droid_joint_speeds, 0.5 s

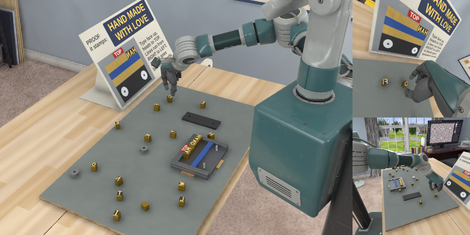R joints 94 40 -110 84 -122 59 -104, 679 -195 71, -1 -1 -100, 95 -30 -1, 16, tips 15 25 124, 15 69 125, 6 43 74, -9 40 66, -22 39 60. Torso joints 749. Camera -283 707 885, 59 -57 -58, -70 -72 0

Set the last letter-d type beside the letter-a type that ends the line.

[-0.02, -0.01, 0.00, -0.04, -0.01, -0.01, 0.01, 0.83, 0.000, 0.000, 0.000, 0.000, 0.000, 0.000, 0.000, 0.000, 0.000, 0.000, 0.000, 0.000, 0.000, 0.000, 0.000, 0.000]
